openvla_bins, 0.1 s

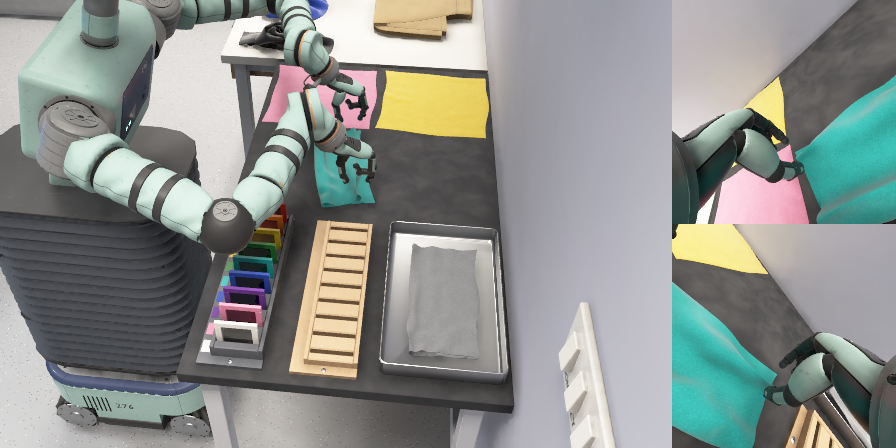R 43 -92 1417, 1 72 70, 100 -5 4, 19, tips 13 17 104, 13 62 106, 6 37 62. L 32 -238 1566, 1 72 70, -98 13 -13, 19, tips 13 -18 104, 13 -61 105, 6 -36 62. Base. Camera 973, 0 -72 -70

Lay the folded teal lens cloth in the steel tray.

125 128 128 128 128 126 62 128 128 128 128 128 128 128 128 128 124 128 128 128 128 128 59 128 128 128 128 128 128 128 128 128 128 128 128
